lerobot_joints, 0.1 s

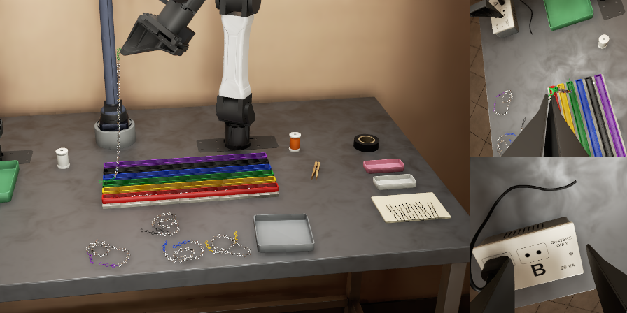R joints -2 29 71 84 86 1, 399 -297 965, -6 6 -100, 5 100 6, 75. L joints 30 -6 77 84 60 98, 256 47 1177, 7 -62 -78, -87 35 -35, 3. Camera 1634 78 1650, -88 12 -47, 14 99 0
{"right_j1.pos": -1.5, "right_j2.pos": 28.8, "right_j3.pos": 70.7, "right_j4.pos": 84.2, "right_j5.pos": 86.4, "right_j6.pos": 1.3, "right_grip.pos": 100, "left_j1.pos": 29.7, "left_j2.pos": -5.8, "left_j3.pos": 76.6, "left_j4.pos": 84.1, "left_j5.pos": 60.0, "left_j6.pos": 98.4, "left_grip.pos": 5}

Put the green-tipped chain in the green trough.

{"right_j1.pos": -1.5, "right_j2.pos": 28.8, "right_j3.pos": 70.7, "right_j4.pos": 84.2, "right_j5.pos": 86.4, "right_j6.pos": 1.3, "right_grip.pos": 100, "left_j1.pos": 25.1, "left_j2.pos": -11.4, "left_j3.pos": 85.2, "left_j4.pos": 84.2, "left_j5.pos": 64.0, "left_j6.pos": 95.9, "left_grip.pos": 0}
